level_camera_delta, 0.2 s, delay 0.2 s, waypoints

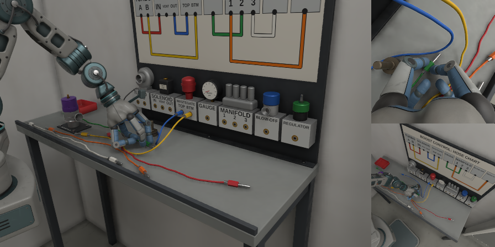R -163 418 920, 50 86 -11, -68 32 -66, 27, tips 0 -26 162, 2 0 152, 0 20 124, -21 0 124. Base. Camera 431, -2 36 93, 100 5 0

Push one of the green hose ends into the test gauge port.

R503484495499500501486t500513495i500500500m500501501r500500499 B500500500
